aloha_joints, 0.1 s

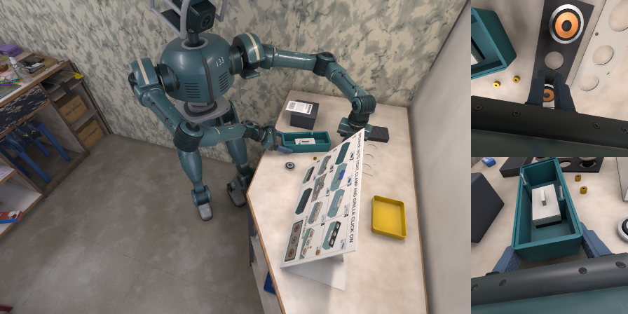R joints 80 -12 -121 96 -2 -42 -79, 328 268 18, 36 81 -46, 91 -41 0, 80. L joints 68 65 -67 81 81 -91 -40, 486 447 61, 1 -1 -100, 81 58 0, 15. Torso joints 340. Base. Camera 987 -227 830, -63 23 -74, 40 91 -6
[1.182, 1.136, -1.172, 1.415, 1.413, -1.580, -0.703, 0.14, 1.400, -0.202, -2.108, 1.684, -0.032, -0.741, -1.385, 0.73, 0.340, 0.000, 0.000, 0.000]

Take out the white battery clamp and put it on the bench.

[1.219, 1.121, -1.163, 1.547, 1.427, -1.649, -0.577, 0.18, 1.392, -0.200, -2.109, 1.679, -0.046, -0.741, -1.381, 0.64, 0.340, 0.000, 0.000, 0.000]
